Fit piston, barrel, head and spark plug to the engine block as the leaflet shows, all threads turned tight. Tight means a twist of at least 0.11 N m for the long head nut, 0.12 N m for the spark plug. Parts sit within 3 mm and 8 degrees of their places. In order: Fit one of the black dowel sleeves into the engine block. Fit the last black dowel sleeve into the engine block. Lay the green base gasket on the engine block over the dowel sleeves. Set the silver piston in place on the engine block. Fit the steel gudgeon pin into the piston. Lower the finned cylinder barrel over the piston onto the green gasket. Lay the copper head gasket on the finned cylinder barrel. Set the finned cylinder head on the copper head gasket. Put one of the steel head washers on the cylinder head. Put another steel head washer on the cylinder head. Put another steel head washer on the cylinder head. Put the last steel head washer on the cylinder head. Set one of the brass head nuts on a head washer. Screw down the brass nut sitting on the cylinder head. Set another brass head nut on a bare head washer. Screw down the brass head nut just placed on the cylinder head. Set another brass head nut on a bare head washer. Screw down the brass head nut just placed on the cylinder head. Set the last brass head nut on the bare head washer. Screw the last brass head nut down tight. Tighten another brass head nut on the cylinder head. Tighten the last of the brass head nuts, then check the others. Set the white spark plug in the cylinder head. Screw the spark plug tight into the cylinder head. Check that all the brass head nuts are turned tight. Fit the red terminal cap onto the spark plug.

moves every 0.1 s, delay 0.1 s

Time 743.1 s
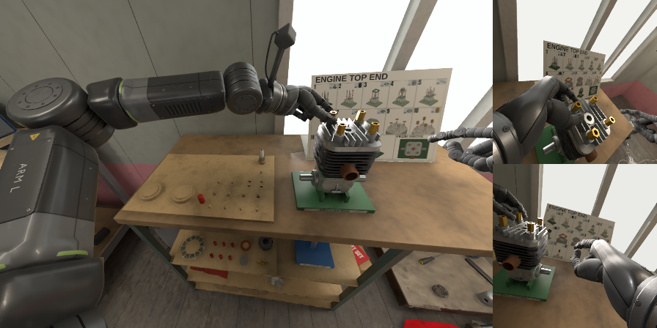C539 R591555306468582547530462587000t533578594i529610621m505540564r490538559l478537555e624519187 L548541340582550471466500406014t515474624i515433626m506456574r490459566l478461560e423521314 E525530

Lt500495500i500505500
Lt500495500i500506500
Lt500496500i501506500
Lt500496500i501506500
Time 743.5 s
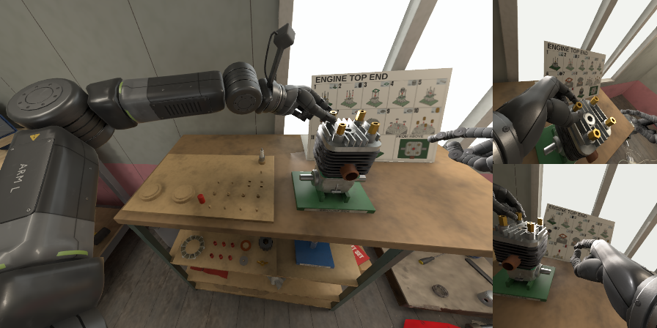C539 R592555306468582547530462587000t533578594i529610621m505540564r490538559l478537555e624519187 L548541341582550471467500406005t515468624i515439626m506456574r490459566l478461560e423521314 E525530

Lt500495500i500501500
Lt500493498i501509497r500500499l501499499
Lt501485494i503517493m500500497r500500497l501500497
Lt502480492i504524490l501500497
Lt502480492m500500497r500500497l501500497
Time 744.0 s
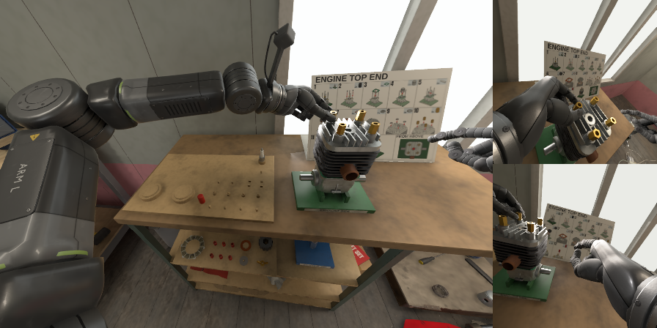C539 R591555306468582547530462587000t533578594i529610621m505540564r490538559l478537555e624519187 L548541341582550471467500406001t515465624i516442626m506456572r490459564l479461558e423521314 E525530

Lm500500497r500500497l501500497
Li500522490m500500497
Lm500500497r500500497l500500498
hold
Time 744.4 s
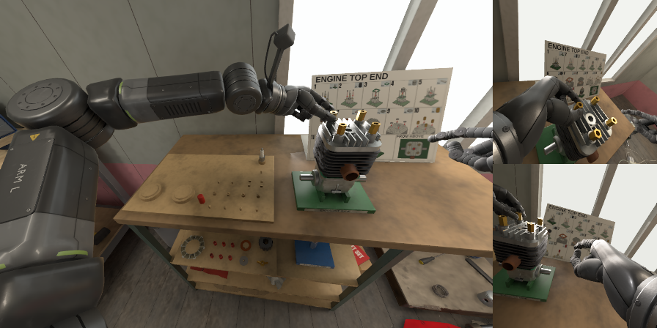C539 R591555306468582547530462587000t533578594i529610621m505540564r490538559l478537555e624519187 L548541341582550471467500406001t516465624i523442626m506456568r490460561l479461555e423521314 E525530

L499497499500502500500t502480493i496522490m500500497r500499497l500499498
L498498501500506500500
L498500503500509500500t506482493m500500497r500499498l500499498
L496502504500510500500i504521491r500499498
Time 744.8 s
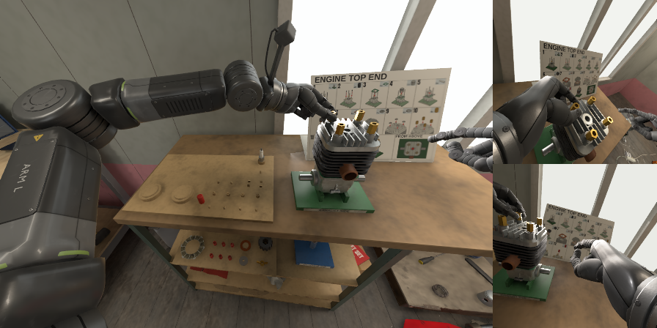C539 R591555306468582547530462587000t533578594i529610621m505540564r490538559l478537555e624519187 L549540341579550465460500408000t514464624i516442626m507456565r490459558l479460552e424523316 E525530

L496502503500507500500e500513505
L496502502500504500500m500499499r500499499l500499499e501505502
Le499501500
hold
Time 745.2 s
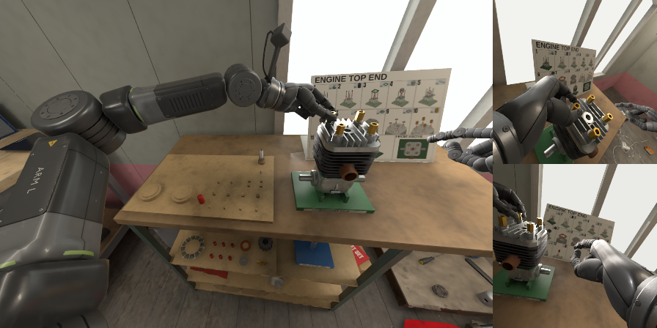C539 R591555306468582547530462587000t533578594i529610621m505540564r490538559l478537555e624519187 L549540341577550460453501412000t516464624i517443625m507455563r490458556l478459551e424526317 E525530

hold
L497500501t503486495i502515494
L499499500t501495498i500505498
Lt500501500i500499500
Li500499500
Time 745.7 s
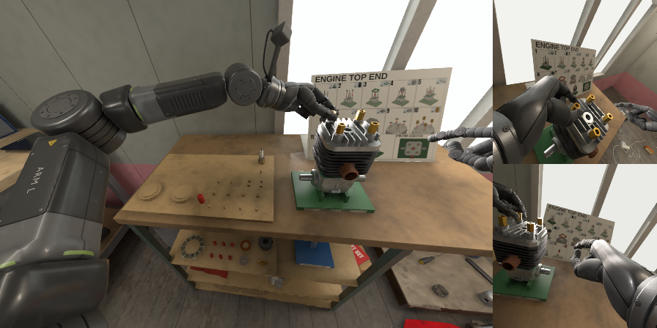C539 R591555306468582547530462587000t533578594i529610621m505540564r490538559l478537555e624519187 L549540341577550460453501412001t515465624i516443625m507455563r490458556l478459551e425526317 E525530

Lt500501500i500498500
Lt500502500i500498500
Lt500505500i499494500m500500502r500501501l500501501
Lt500507500i499493500m500499504r500503503l501502503
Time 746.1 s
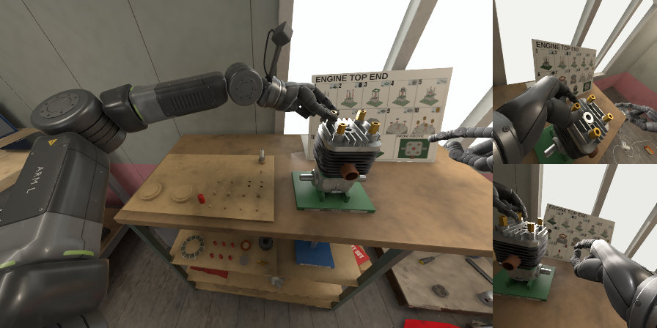C539 R591555306468582547530462587000t533578594i529610621m505540564r490538559l478537555e624519187 L549540341577550460454500411006t515468624i516439626m507455563r490458556l478459551e425526317 E525530

Lt500505500m500501506r500501506l501502505
Lm500501503r500501505
Lm500502505
Lm500501505r500500502l500500502
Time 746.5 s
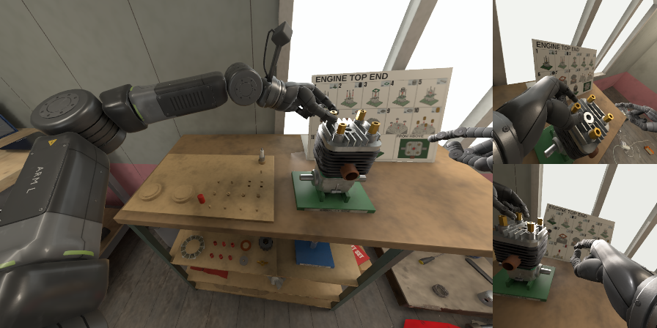C539 R591555306468582547530462587000t533578594i529610621m505540564r490538559l478537555e624519187 L549540341577550460454500411014t515473624i515433626m507456569r490460562l479461556e425526317 E525530

Lm500500505r500500502
L499499498500498500500r500500502l500500502
L498499498500495500500r500500502
L498499497500491500500l500500502
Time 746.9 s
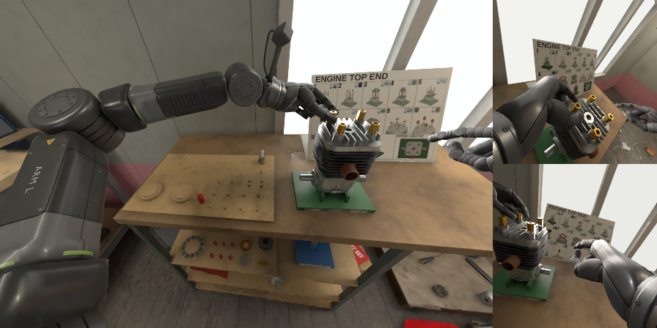C539 R591555306468582547530462587000t533578594i529610621m505540564r490538559l478537555e624519187 L549540341578550462456500410014t515474624i515433626m507456574r490460565l478461558e425524316 E525530

L497499497500487500500r500500501
L496499496500485500500
L496499497500485500500
L497499498500487500500
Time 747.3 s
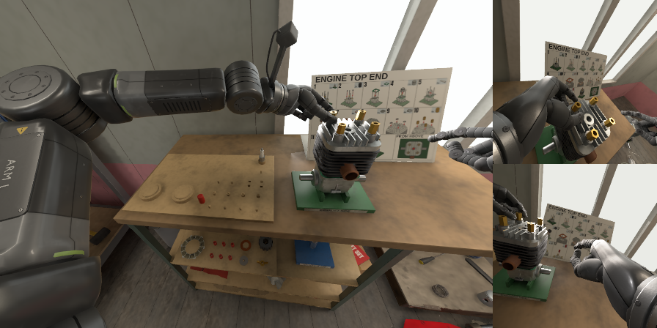C539 R591555306468582547530462587000t533578594i529610621m505540564r490538559l478537555e624519187 L548540340583550475471500404014t515474624i515433626m507456574r490460566l478461560e424516312 E525530

L498499499500490500500e504496499
L498499499500494500500
L498499499500497500500
hold
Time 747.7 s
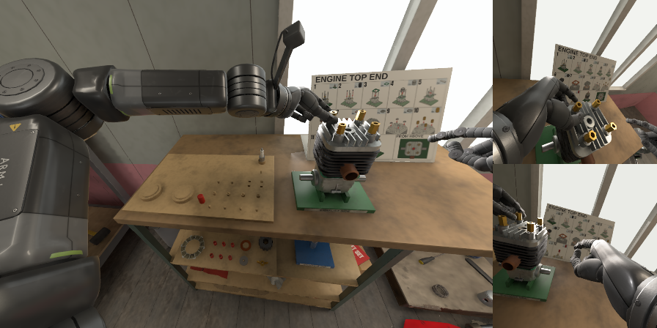C539 R592555306468582547530462587000t533578594i529610621m505540564r490538559l478537555e624519187 L548540340585550486483500401014t515474624i515433626m507456574r490460566l478461560e425514311 E525530

L499499499
hold
Lt500498501i500503500
L499498500t500496500i500505500
L498497500t500495500i500505500
Lt499495500i500506500
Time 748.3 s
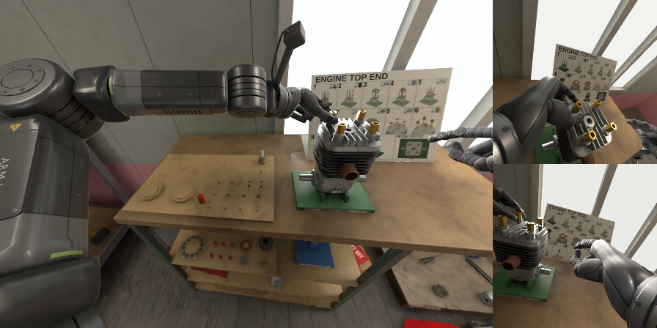C539 R591555306468582547530462587000t533578594i529610621m505540564r490538559l478537555e624519187 L548540340585550486484500401011t515472625i515435626m507456574r490460566l478461560e425514311 E525530

Li500506500
Lt500496500i501506500
Lt500495500i500501499
Lt500495500
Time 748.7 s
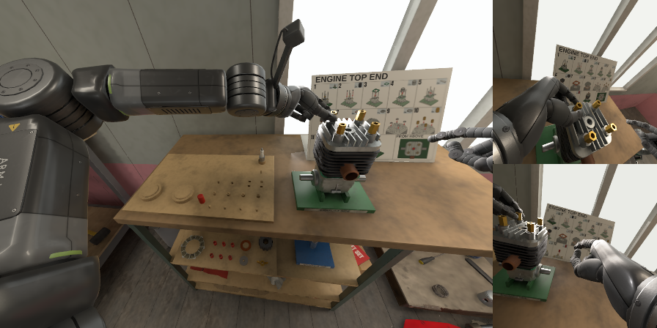C539 R591555306468582547530462587000t533578594i529610621m505540564r490538559l478537555e624519187 L548540341585550486484500401003t515467625i516440626m507456574r490460566l478461560e425514311 E525530

Lt501492498i502511497m500500499l501500499
Lt502485494i504521493m500500497r500500497l501500497
Lt503479491i505528489
Li504526489m500500497r500500497l501500497
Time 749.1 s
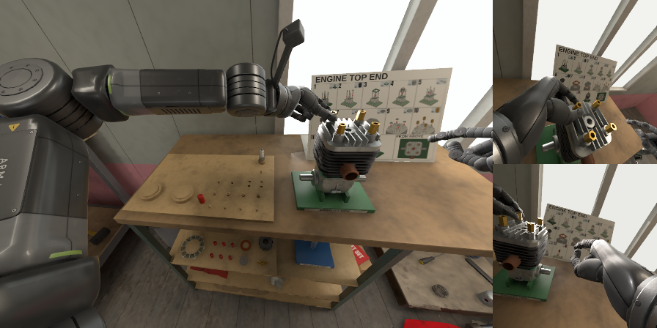C539 R591555306468582547530462587000t533578594i529610621m505540564r490538559l478537555e624519187 L548540341585550486484500401001t515465624i517441626m507456572r490460564l479461558e425514311 E525530

Lm500500497r500500497l501500497
Lm500500497
Lm500500497r500500497l500500498
hold
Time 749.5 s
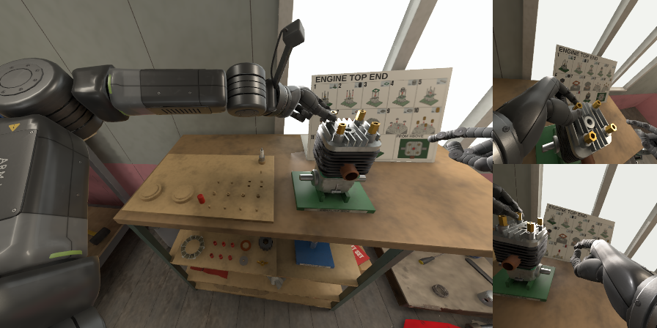C539 R591555306468582547530462587000t533578594i529610621m505540564r490538559l478537555e624519187 L548540341585550486484500401001t515465624i516442626m507456569r491460560l480461554e424514311 E525530

L499500499500502500500m500500497r499499497l500499498
L499500500500506500500
L499500500500509500500m500500497
L499500501500512500500m500500497r500499499l500499499
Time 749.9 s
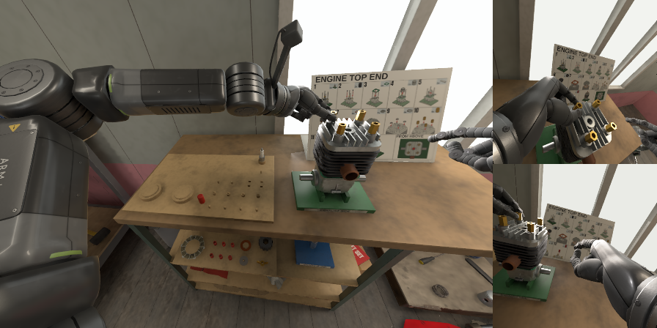C539 R591555306468582547530462587000t533578594i529610621m505540564r490538559l478537555e624519187 L548540341584550480477500403001t515465624i516442626m507456565r490460557l479460552e424514311 E525530

L500499501500512500500e500500500
L500499501500510500500
L499499499500507500500t501477491i504523490m500499499r500499499l500499499
L499499499
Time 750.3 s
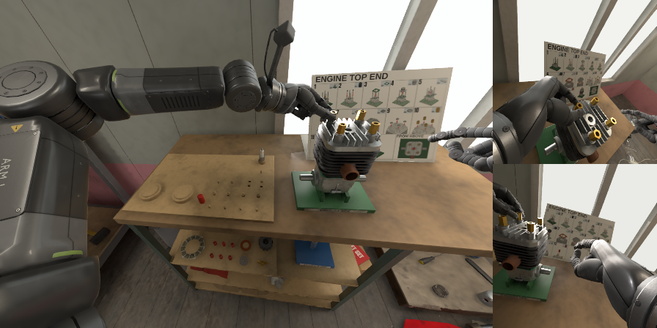C539 R591555306468582547530462587000t533578594i529610621m505540564r490538559l478537555e624519187 L548540341581550470465500406001t516466625i516443626m507456563r490459557l478459552e424515311 E525530

hold
Lr499498499
hold
hold
L500498499500504499500
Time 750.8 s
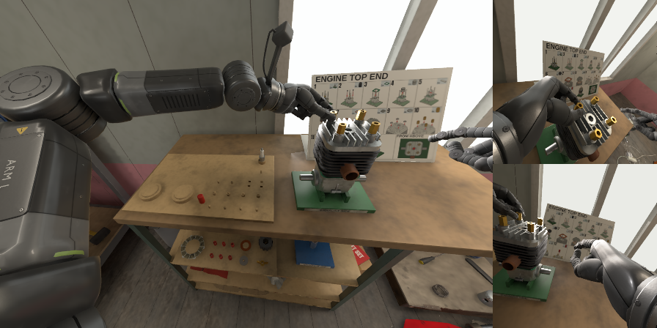C539 R591555305468582547530462587000t533578594i529610621m505540564r490538559l478537555e624519187 L548540341580550469464500407002t517466625i518443626m507455562r490457555l478458551e424516312 E525530

L500498499500507499500e502513507
L500498500500508500500
L500498500501507500500
hold
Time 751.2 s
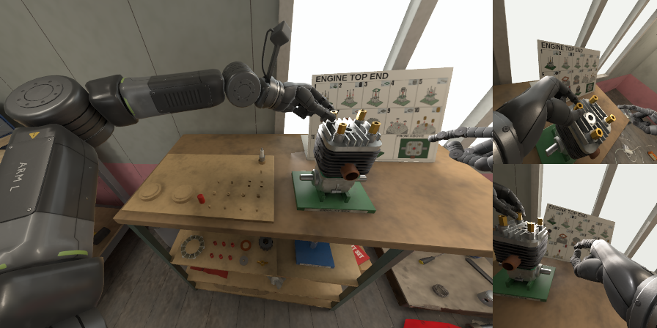C539 R591555305468582547530462587000t533578594i529610621m505540564r490538559l478537555e624519187 L548540341578550462456500410002t517466625i518443626m507455562r489457555l478458551e424520314 E525530

hold
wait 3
L500497498
L500497498500501500500
hold
